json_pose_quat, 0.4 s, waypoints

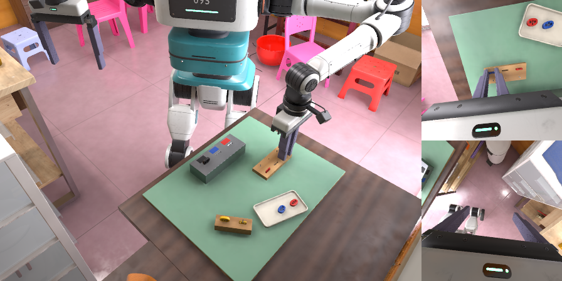R 390 -297 270, 0 0 -100, 0 -100 0, 128. L 408 299 40, 0 0 -100, 84 -55 0, 18. Base. Camera 1078 211 728, -70 -14 -70, -19 98 0
{"right": {"position": [0.390, -0.297, 0.270], "rotation": [0.000, 1.000, -0.001, 0.000], "gripper": 0.128}, "left": {"position": [0.408, 0.299, 0.040], "rotation": [0.001, -0.880, -0.475, -0.002], "gripper": 0.018}, "base": [0.000, 0.000, 0.000]}

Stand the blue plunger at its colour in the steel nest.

{"left": {"position": [0.409, 0.294, 0.057], "gripper": 0.010}}
